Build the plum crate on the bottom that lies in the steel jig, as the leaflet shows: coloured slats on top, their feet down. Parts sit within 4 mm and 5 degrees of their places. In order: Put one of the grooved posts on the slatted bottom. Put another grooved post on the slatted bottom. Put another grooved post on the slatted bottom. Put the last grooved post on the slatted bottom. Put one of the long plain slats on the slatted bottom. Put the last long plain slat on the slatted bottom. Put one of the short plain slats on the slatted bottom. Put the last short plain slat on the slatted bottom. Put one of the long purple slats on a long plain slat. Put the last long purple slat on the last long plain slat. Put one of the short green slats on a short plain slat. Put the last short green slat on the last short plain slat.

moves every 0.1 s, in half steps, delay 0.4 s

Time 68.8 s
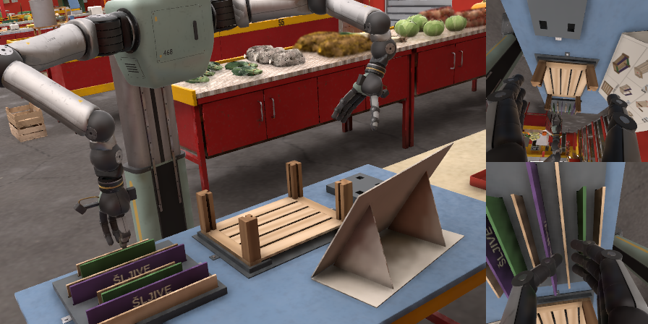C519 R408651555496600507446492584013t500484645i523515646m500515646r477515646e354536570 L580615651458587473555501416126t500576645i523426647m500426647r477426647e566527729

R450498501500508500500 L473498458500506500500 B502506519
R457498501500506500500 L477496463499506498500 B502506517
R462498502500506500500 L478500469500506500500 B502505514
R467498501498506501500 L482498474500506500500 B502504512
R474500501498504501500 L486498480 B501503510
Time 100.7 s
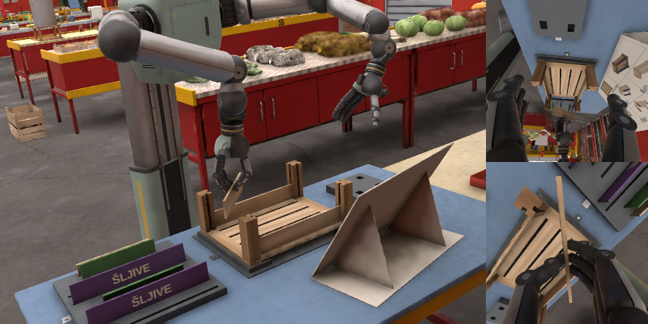C519 R486631587490600500402490515000t500490644i523507646m500507646r477507646e437525562 L580615651458587473555500417126t500576645i523426647m500426647r477426647e566526730

R583494564500470500500
R583498564500468500500
R585498563500468500500
R585498563500470500500
R582500563500470500500
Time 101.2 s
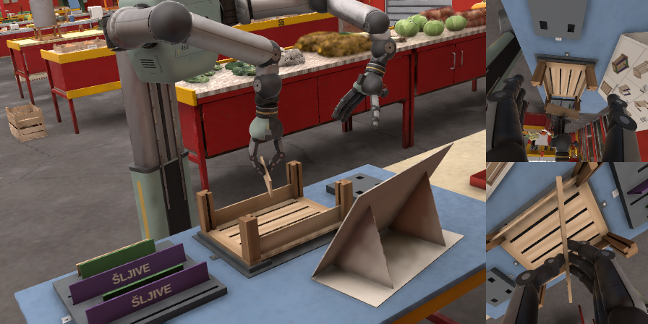C519 R510628604489599497402489486000t500490644i523507646m500507646r477507646e463521576 L580615652458587473555500417126t500576645i523426647m500426647r477426647e566526730

R578500560500470500500
R572498555502472499500
R553502541501480497500
R531508525499488498500
R511506509500494500500
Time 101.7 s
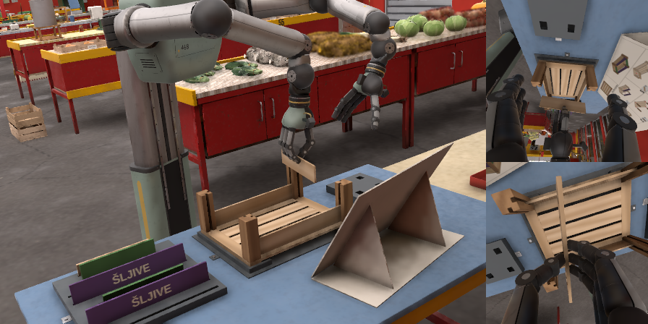C519 R535628623489599494411488455000t500490644i523507646m500507646r477507646e484523598 L580615652458586473555500417126t500576645i523426647m500426647r477426647e566526730

R501502502
R497498499501500497500
hold
hold
hold
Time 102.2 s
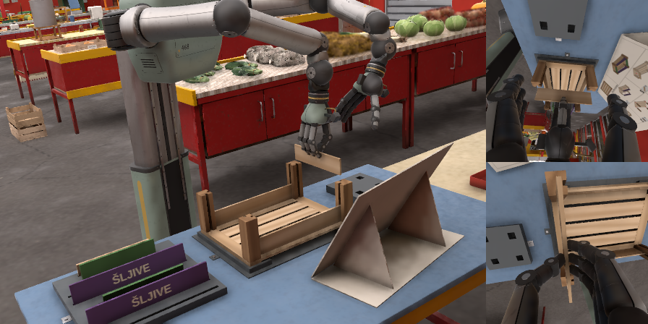C519 R544629629490599493417488446000t500490644i523507646m500507646r477507646e490525609 L580615652458586473555500417126t500576645i523426647m500426647r477426647e566526730

hold
R493500497
R492500496
hold
hold
